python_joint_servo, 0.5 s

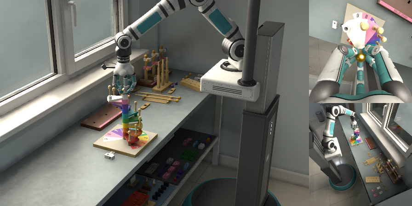R joints -42 32 92 0 55 165, 492 385 1018, 0 0 -100, -55 -83 0, 20, tips 0 -18 146, 18 -6 147, 11 15 147, -11 15 147, -17 -6 146. Torso joints 725. Base. Camera -553 2126 1865, 41 -81 -41, -89 -45 0
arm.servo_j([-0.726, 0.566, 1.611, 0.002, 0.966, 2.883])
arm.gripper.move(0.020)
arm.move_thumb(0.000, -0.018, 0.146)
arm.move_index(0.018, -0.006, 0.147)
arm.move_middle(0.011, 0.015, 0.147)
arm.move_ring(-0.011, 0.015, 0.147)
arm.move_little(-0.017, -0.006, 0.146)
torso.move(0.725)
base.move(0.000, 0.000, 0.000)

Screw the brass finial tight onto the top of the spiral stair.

arm.servo_j([-0.727, 0.569, 1.606, -0.004, 0.972, 2.890])
arm.gripper.move(0.022)
arm.move_thumb(0.000, -0.019, 0.146)
arm.move_index(0.019, -0.006, 0.147)
arm.move_middle(0.011, 0.016, 0.147)
arm.move_ring(-0.011, 0.016, 0.147)
arm.move_little(-0.018, -0.006, 0.146)
